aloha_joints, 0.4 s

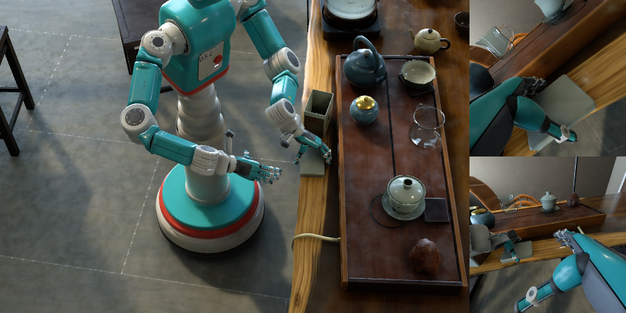R joints 74 54 -66 78 127 -45 9, 451 -131 97, -15 83 -54, 98 17 0, 63, tips 10 -21 73, 14 83 73, 3 84 74, -8 83 72, -20 80 58. L joints 63 -1 -53 68 -1 -87 96, 491 6 12, 29 -20 -94, -71 -70 -7, 63, tips 10 11 80, 14 -72 81, 3 -71 81, -9 -72 80, -19 -70 66. Torso joints 229. Camera 1286 -874 1507, -49 39 -78, 66 75 -4
[1.106, -0.012, -0.918, 1.180, -0.014, -1.525, 1.681, 1.00, 0.010, 0.011, 0.080, 0.014, -0.072, 0.081, 0.003, -0.071, 0.081, -0.009, -0.072, 0.080, -0.019, -0.070, 0.066, 1.299, 0.946, -1.152, 1.360, 2.213, -0.779, 0.152, 1.00, 0.010, -0.021, 0.073, 0.014, 0.083, 0.073, 0.003, 0.084, 0.074, -0.008, 0.083, 0.072, -0.020, 0.080, 0.058, 0.229]

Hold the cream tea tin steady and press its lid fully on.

[1.106, -0.012, -0.918, 1.181, -0.014, -1.526, 1.681, 0.96, 0.010, 0.005, 0.082, 0.014, -0.067, 0.083, 0.003, -0.063, 0.082, -0.008, -0.063, 0.080, -0.019, -0.066, 0.069, 1.299, 0.946, -1.152, 1.360, 2.213, -0.779, 0.152, 1.00, 0.010, -0.021, 0.073, 0.014, 0.083, 0.074, 0.003, 0.084, 0.074, -0.008, 0.083, 0.072, -0.020, 0.080, 0.058, 0.229]
